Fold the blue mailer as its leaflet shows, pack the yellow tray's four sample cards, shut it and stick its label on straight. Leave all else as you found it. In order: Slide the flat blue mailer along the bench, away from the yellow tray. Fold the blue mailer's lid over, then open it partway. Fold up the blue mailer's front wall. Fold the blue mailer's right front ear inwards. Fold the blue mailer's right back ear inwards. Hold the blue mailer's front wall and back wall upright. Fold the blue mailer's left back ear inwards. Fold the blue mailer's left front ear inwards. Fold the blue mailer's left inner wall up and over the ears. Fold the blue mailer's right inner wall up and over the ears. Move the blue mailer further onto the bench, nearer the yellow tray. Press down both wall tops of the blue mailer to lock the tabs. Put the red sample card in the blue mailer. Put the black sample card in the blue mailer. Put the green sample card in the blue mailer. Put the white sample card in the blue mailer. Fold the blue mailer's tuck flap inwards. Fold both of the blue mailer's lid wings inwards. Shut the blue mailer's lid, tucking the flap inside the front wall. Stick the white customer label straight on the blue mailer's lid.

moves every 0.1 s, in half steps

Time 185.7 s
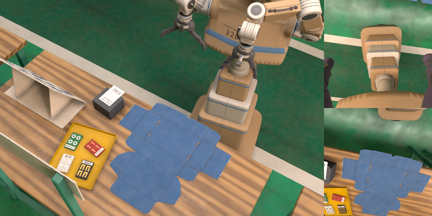C554 R519771540500600500593500464126t500398626i500601629e507706594 L581785512500600500407500536126t500575646i500426647e637712532

hold
hold
B502500499
B507500494
B515500486
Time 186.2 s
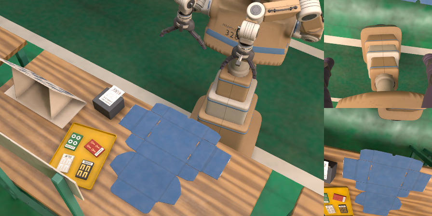C554 R518771540500600500593500462126t500398626i500601629e507706594 L579785511500600500407500538126t500575646i500426647e636712531

B523500479
B530499473
B535499468
B539499464
B541499463
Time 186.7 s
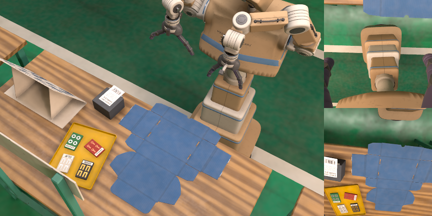C554 R504771533500600500588500452126t500398626i500601629e501706589 L562785497500600500412500548126t500575646i500426647e622712513

B541499463
B540499464
B537499467
B532499472
B525500477
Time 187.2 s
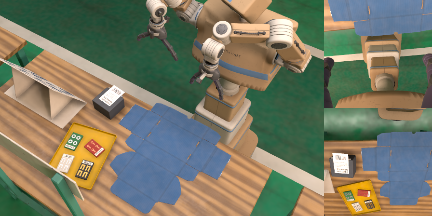C554 R489771528500600500581500442126t500398626i500601629e492706584 L542785486500600500419500558126t500575646i500426647e603712493

B517500484
B509500492
hold
hold
hold
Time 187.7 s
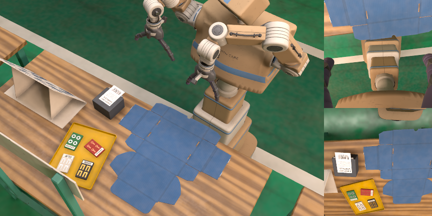C554 R487771529500600500580500440126t500398626i500601629e490706584 L539785485500600500420500560126t500575646i500426647e598711488

hold
hold
hold
hold
R503502498498500501500 L506502498498494501500t500499500i500501500
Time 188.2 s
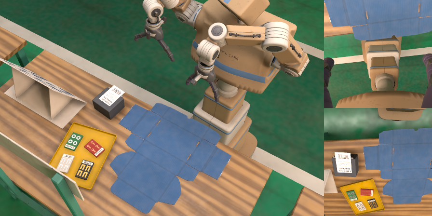C554 R487771528500600500580500440126t500398626i500601629e490706583 L539785484500600500420500560126t500575646i500426647e598712488

R499532476494500505500e484510495 L509526475493462508500t500488500i500512500
R493564452486498508500e466524488 L512550450489428516500
R492576438482498509500 L514560439489414519500t500489500i500511500
R493580435480498510500 L514564436490410520500t500493500i500511500
R491578439480498510500 L514562439493414523500t500494500i500511500
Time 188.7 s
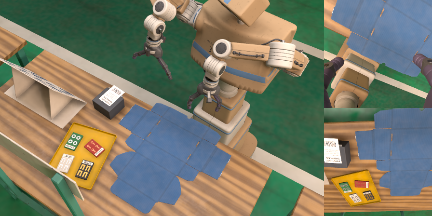C554 R484789514493599488581499441126t500398626i500601629e482713579 L541800470490599488401489496099t500559647i500443647e602718473

R492578440480498510500 L515562441495414526500t500495500i500511500
R492580440479498511500 L515562441498412530500t500494500i500511500e516542445
R492578440479498511500 L513560442499414531500t500493500i500511500e515540453
R491580439480498510500 L515562441501414534500t500492500i500511500
R491578439481498512500 L512562440502418536500t500492500i500511500
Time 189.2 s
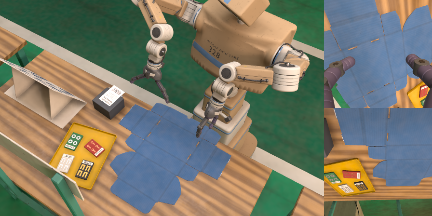C554 R481812497484594471582497443126t500398626i500601629e476724567 L544817453477594474440465428072t500548646i500460647e607730457

R491578439481498512500 L512562440505418539500t500492500i500512500
R489580440480498513500 L514562439507416542500t500492500i500512500
R489580440479498511500 L513562442510420545500t500493500i500512500
R490582437479498511500 L514562439509420548500t500489500i500506500e525564463
R489580433480498513500e495588451 L512558437515422552500t500488500i500504500e532566466
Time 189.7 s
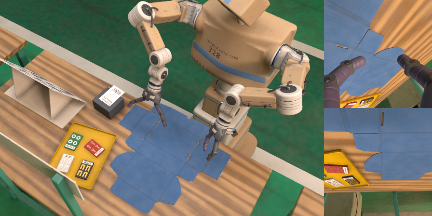C554 R477834479475586456584496445126t500398626i500601629e474740552 L546835436466585460522465409043t500535647i500474647e612747446

R488580431478498514500e497598454 L514556436517420558500t500488500
R488582436478498514500e501602462 L514558436520422558500t500494498i500511497
R490582445481498512500e502604470 L512562443519432554500t500496500i500501500
R492580466488500507500 L506568462510458535500t500498500i500499500
R495582486 L503576480503480518500
